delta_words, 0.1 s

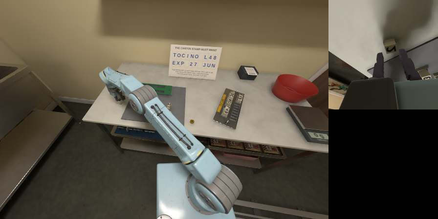R -327 590 573, -8 100 4, 50 1 86, 33. Base. Camera 1451, 0 78 63, 100 0 0

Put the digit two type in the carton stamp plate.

R down 3 away 1 ccw 1 B500500500
